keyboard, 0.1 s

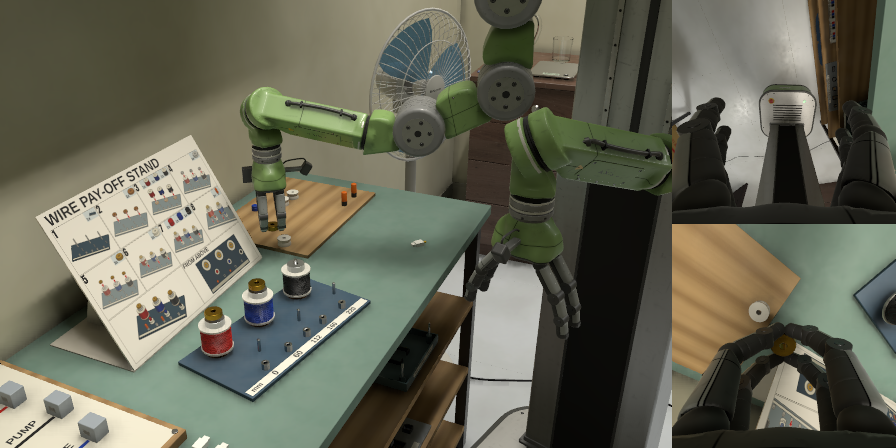R -154 668 1341, 0 100 1, 17 1 -98, 0, tips 20 -6 146, 18 9 146, -18 5 146, -18 -7 145. L 256 577 871, 0 100 0, -74 0 67, 126, tips 18 74 147, 18 -74 147, -18 -74 147, -18 74 147. Base. Camera 748, -1 45 89, 100 3 0

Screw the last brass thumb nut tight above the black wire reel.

R> d5 r4 s13 q4
